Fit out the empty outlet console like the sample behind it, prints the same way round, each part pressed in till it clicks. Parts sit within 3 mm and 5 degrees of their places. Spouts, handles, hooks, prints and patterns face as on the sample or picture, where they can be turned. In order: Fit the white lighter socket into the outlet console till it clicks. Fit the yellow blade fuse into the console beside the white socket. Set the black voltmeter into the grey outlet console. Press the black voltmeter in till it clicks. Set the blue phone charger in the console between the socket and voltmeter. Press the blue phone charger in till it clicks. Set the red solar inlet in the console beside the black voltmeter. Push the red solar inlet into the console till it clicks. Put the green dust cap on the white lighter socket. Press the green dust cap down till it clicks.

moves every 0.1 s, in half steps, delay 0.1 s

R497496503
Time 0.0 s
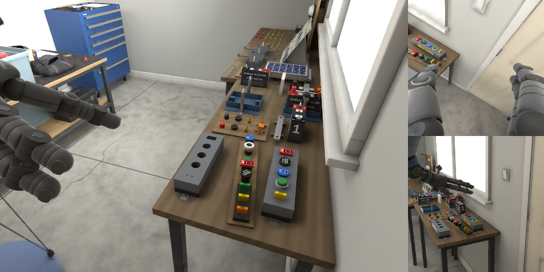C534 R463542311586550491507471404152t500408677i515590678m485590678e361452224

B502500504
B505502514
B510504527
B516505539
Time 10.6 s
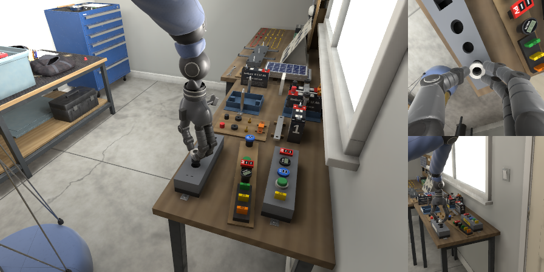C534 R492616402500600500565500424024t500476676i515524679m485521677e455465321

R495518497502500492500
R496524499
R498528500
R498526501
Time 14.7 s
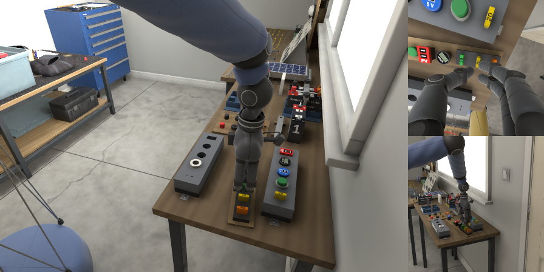C534 R526622374500600500488500401010t500483676i515515678m485516678e455479310

hold
hold
hold
R496510499500500498500
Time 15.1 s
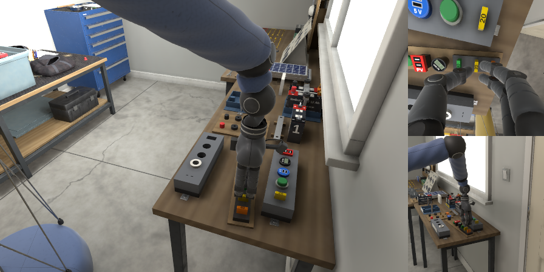C534 R527625373499600499482499402013t500481677i515517678m485517678e456482310

R499524498
R499528498502500499500
R498522500
R496510499
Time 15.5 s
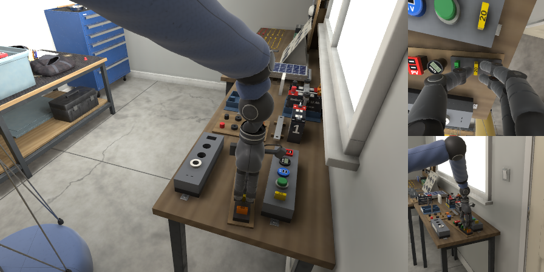C534 R527629373500600500482500402013t500481677i515517678m485517678e457485310

hold
hold
hold
Rt500504500i500496500m500495500
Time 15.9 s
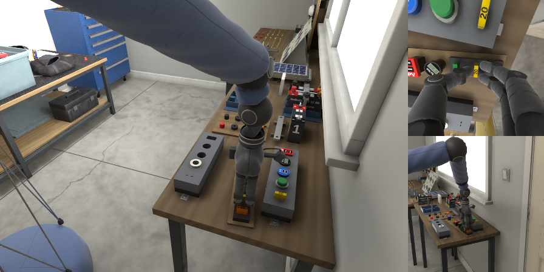C534 R527631373501600500482500402013t500481677i515517678m485517678e457486309

Rt500505500
Rt500505500i500495500m500494500
Rt500502500i500495500m500494500
Rt500507497i500495498m500494498
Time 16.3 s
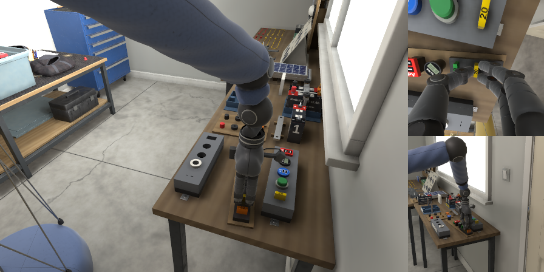C534 R527631373501600500482500402007t500485677i515514678m485513679e457486309

Rt500523488i500484492m500483491
Rt500536478i500474486m500473485
Rt500538475i500471484m500471483
R496494499m500471484
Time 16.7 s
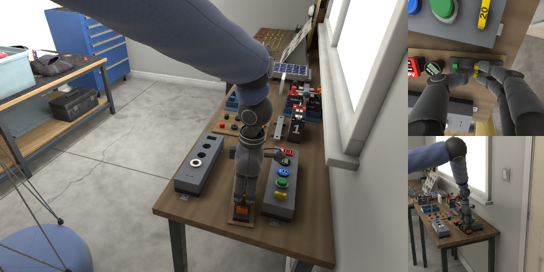C534 R527631373500600500482500402002t500487676i515512677m485511678e457486309

R496482501t500537477
R496466501t500536477i500471484
R493442503500502500500m500470484
R485430505
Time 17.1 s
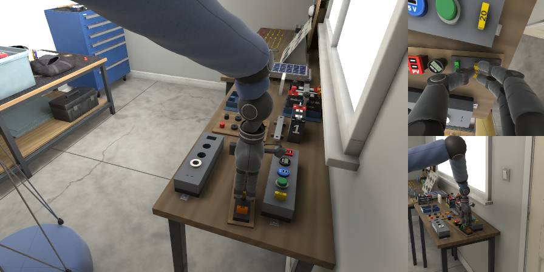C534 R527628373501600500482500402002t500487675i515512677m485511678e456484309

R459438517500506500500
R432462527500508500500
R419482531500508500500
R416492534500508502500
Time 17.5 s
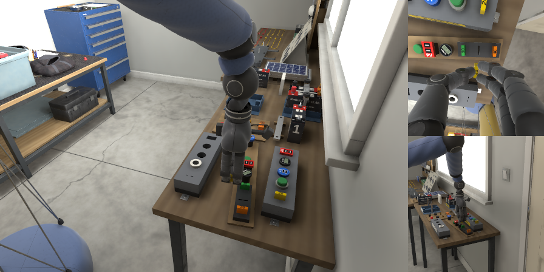C534 R516616377501600500477501403002t500487675i515512677m485511678e451475307

R414498535500510502500
R414498535500510502500
R416498534500508502500
R423500531
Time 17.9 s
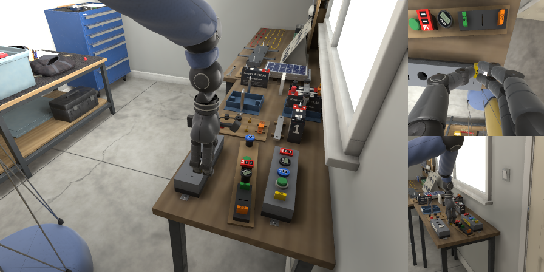C534 R498615384501600500470500404002t500487675i515512677m485511678e449473304

R443510524501502502500
R468516513
R485512505
hold
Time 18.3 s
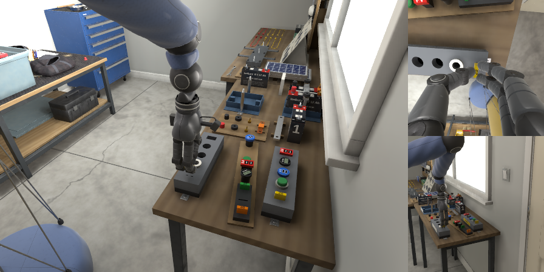C534 R488618389500600500469500405002t500487675i515512677m485511678e449475304

hold
hold
R498500500496496501500
R498502500491492502500
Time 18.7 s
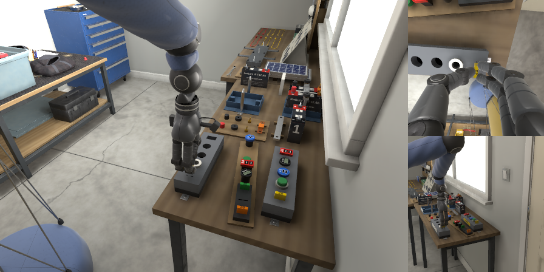C534 R488618389500600500469500405002t500487675i515512677m485511678e450475304

R498504500492494500500
R496504499
R496504499
R496504499
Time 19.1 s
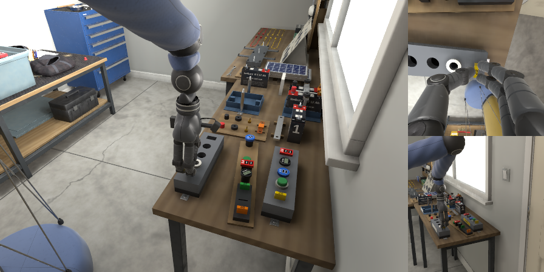C534 R488620388499600495473495404002t500487675i515512677m485511678e452477306

hold
hold
R498504501
hold
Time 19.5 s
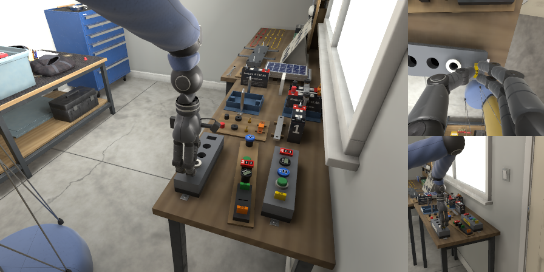C534 R488620388500600495473495404002t500488675i515512677m485511677e452478307

hold
R496492499
R496486499
R498486500
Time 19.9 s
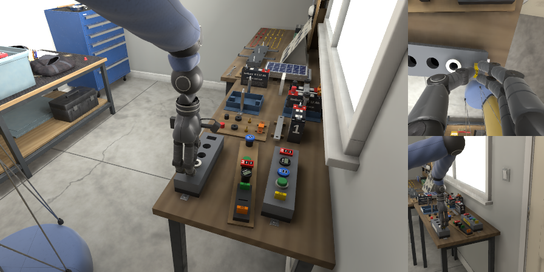C534 R488620388500600495473495404002t500487675i515512677m485511678e452478307

R498492501
hold
hold
hold
R496498501498498501500
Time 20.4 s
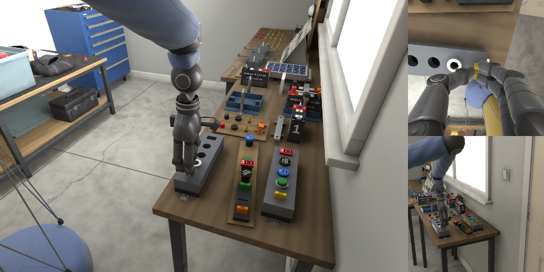C534 R488619388500600495473495404002t500487675i515512677m485511678e452477307

R496500501
R498502501
R498504500
R498506500
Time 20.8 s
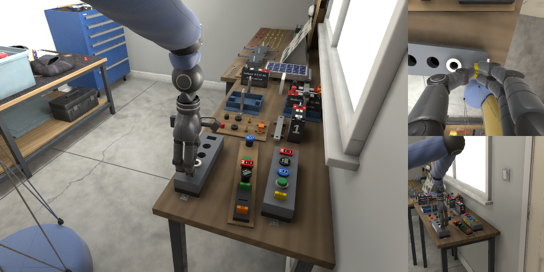C534 R488620389499600494473494404002t500487675i515512677m485511678e453478307

hold
hold
R496508499
R496518499t500535478i500470484m500470483
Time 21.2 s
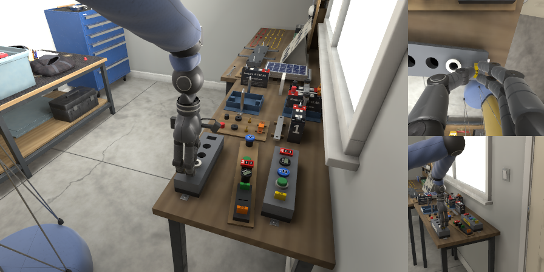C534 R488621389499600494473494404002t500488675i515512677m485511678e453479307

R496524499
R496526499t500536477i500471485m500470484
R494534499
R494536499
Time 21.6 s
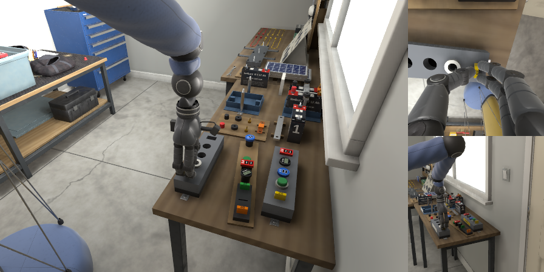C534 R488624389499600494474494404002t500488674i515513677m485512677e454481308

hold
hold
R495524497
R496514499t500527485i500477490m500476489
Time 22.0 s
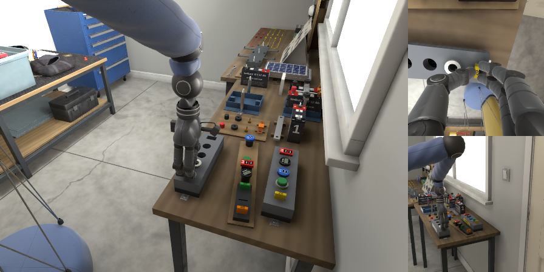C534 R488624389499600494474494404001t500489674i515513677m485512677e455482308

R496504499t500510496i500492497m500491497
R496496499t500499500i500501500m500501500
R498496500t500498500i500502500m500502500
R498496500i500501500
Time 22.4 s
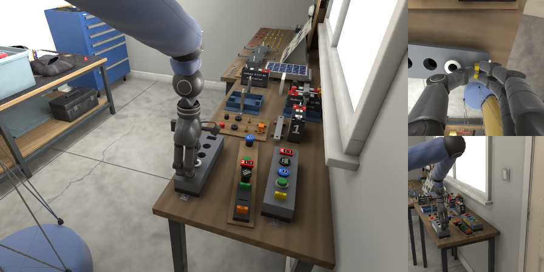C534 R488623389499600494474494404005t500487675i515515677m485514678e454481308

R496494499
R496488501t500497500i500503500m500503500
R500468502t500485500i500513500m500514500
R510450502500506500500t500482501i500514500m500515500
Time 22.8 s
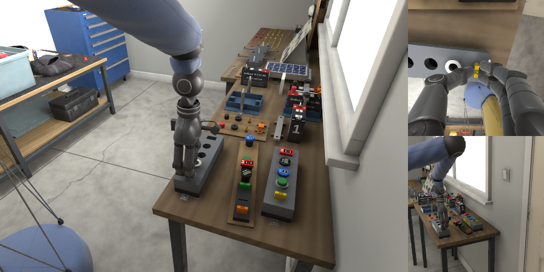C534 R488622389499600494474494404010t500484675i515517677m485516678e454480307

R544458506502524500500t500486502i500511501
R578480510502542500500
R596498512502556499500
R596502512503562497500
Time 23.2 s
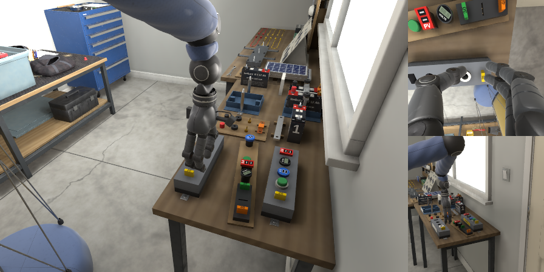C534 R500615391498600496452495412039t500468677i515530678m485530678e454479309

R592500511503564497500
R588496510503564497500e527492551
R582504511501562496500e526460572
R581514513501562494500e528460582
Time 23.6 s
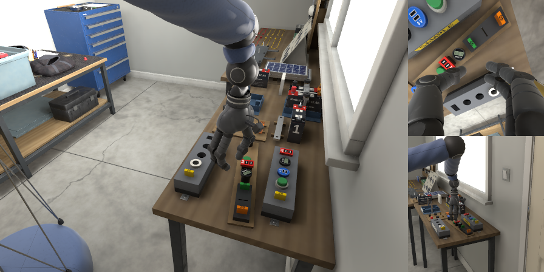C534 R519616393497600499420497440040t500468677i515530678m485530678e460483316

R561530510501554494500e526498557
R528538502501542494500e518530519
R507534497501528496500
hold
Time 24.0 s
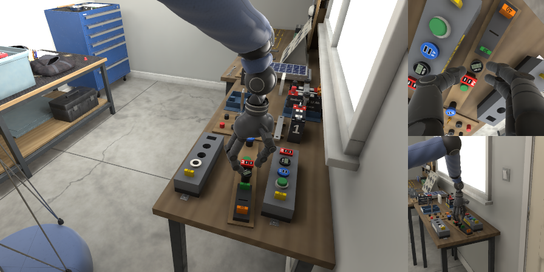C534 R532623396499600499403499476040t500468677i515530678m485530678e465480328

R496498501
hold
hold
R496508501
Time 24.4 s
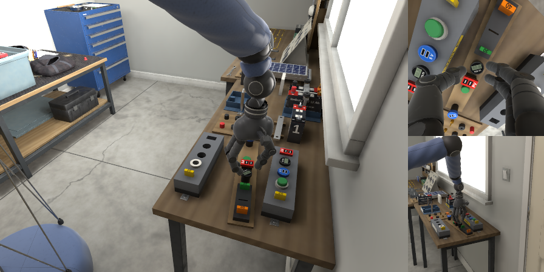C534 R532625396500600499402500481040t500468677i515530678m485530678e465481328

R496520501502500499500t500503500i500498500m500497501
R496522501t500508498i500494499m500495499
R496518499t500503500i500498500m500498500
R496508499t500510497i500492498m500493498
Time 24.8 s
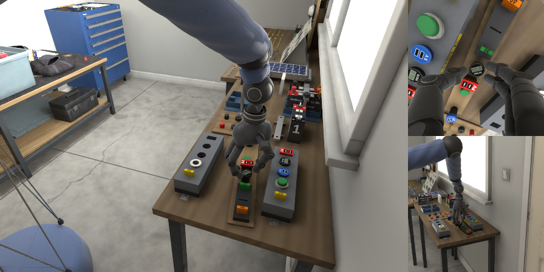C534 R532629396500600500402501481032t500472676i515527678m485527678e466483328

Rt500498501i500501501m500501501
hold
Rt500496501i500503501
hold
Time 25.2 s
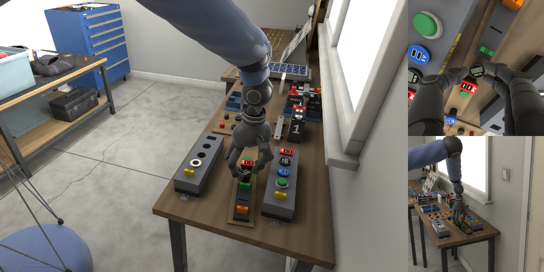C534 R532630396501600501402501481032t500472676i515527678m485527678e466484328

Ri500501500
Rt500505500i500494500m500495500
R499498498
R499498498500502502500t500505500m500494500
Rt500501499i500498499m500499499
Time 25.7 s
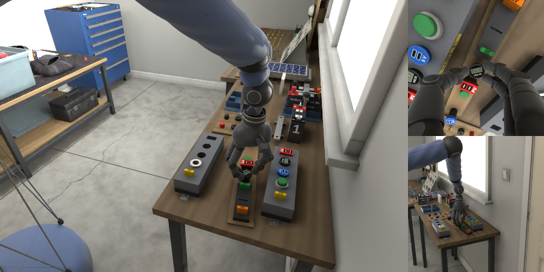C534 R532630396500600501402500481028t500474677i515524679m485525678e466484328

R496490499t500506498i500495498m500495498
R496476499t500512496i500491497m500491497
R496452501500496500500t500516494i500489496m500489496
R493428504500490500500t500515495
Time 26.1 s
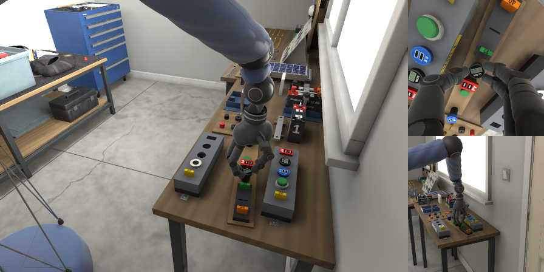C534 R532627395500600500402500481026t500475676i515523678m485523678e466483328

R477426519498480500500i500488496m500489497
R456446541498466500500
R441468558500456500500
R436486565500454500500
